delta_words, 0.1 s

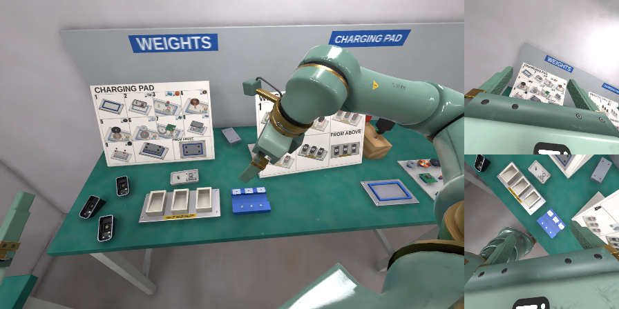R 52 308 307, -33 91 23, 41 -8 91, 110. L -393 284 172, -6 -29 96, 98 -20 0, 110. Base. Head -29 44. Camera 576, 0 70 71, 100 0 0

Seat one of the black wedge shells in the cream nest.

R right 0 tipaway 0 L right 17 down 22 away 43 tipnear 8 ccw 1 tipright 7 B500500500 E500500
